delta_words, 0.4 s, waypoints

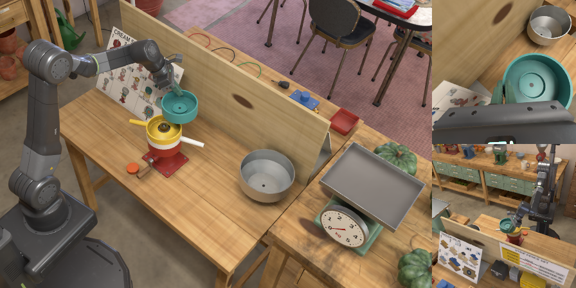R -72 1136 1210, 51 86 6, 10 1 -99, 5. Base. Camera 1423, 4 76 64, 100 -6 0

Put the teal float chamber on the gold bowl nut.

R left 56 down 21 near 34 tipnear 1 ccw 1 close 5 B500500500
